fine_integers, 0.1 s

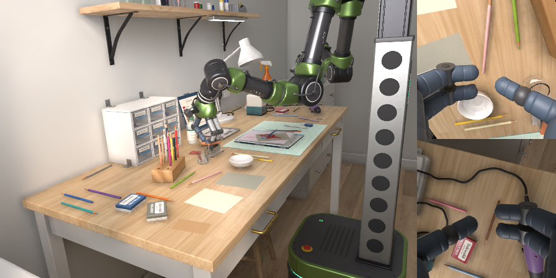R 413 -618 935, 27 -33 -91, -92 -37 -14, 17, tips 0 -18 129, 12 17 130, -12 17 130. L 382 560 865, 0 0 -100, 95 -31 0, 17, tips 0 18 129, 12 -16 130, -12 -16 130. Base. Camera -187 1455 1188, 51 -81 -28, -86 -51 -6
41323,-61768,93533,24252,-16934,6331,1750,0,-1780,12933,1151,1677,13023,-1152,1682,13034,38159,56006,86470,-25417,-18417,31,1665,0,1751,12928,1151,-1633,13047,-1152,-1616,13029,0,0,0

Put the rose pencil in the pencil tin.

41318,-61740,90493,24251,-16937,6327,1790,0,-1822,12924,1152,1686,13016,-1151,1692,13027,38148,56032,83425,-25414,-18408,41,1687,0,1762,12871,1151,-1576,12969,-1151,-1551,12959,-25,22,-1
